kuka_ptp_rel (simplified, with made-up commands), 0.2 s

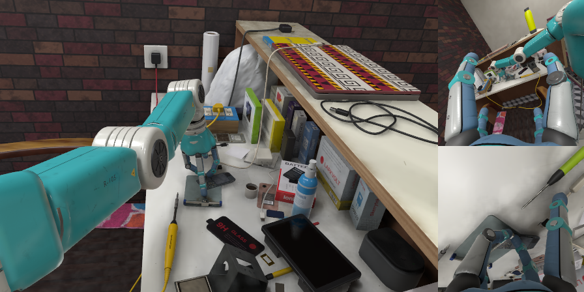R joints 64 32 16 26 -5 -92 77, 588 -545 17, -5 -24 -97, -12 -96 24, 1, tips 0 -6 121, 84 0 118, 0 9 123, -84 0 118. L joints 37 45 -15 137 -82 46 -86, 339 61 326, 8 -99 -7, -95 -10 31, 126, tips 0 73 123, 73 0 123, 0 -73 123, -73 0 123. Torso joints 363. Camera -131 -443 528, 85 -16 -51, -14 -99 7

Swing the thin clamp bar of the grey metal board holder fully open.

R: PTP_REL {A1 -1.48, A2 -0.79, A3 -0.60, A4 3.21, A5 -0.23, A6 -0.85, A7 -1.12}
R: GRIP(0.0)
R: SET_thumb({thumb_x 0.0, thumb_y -0.8, thumb_z 1.0})
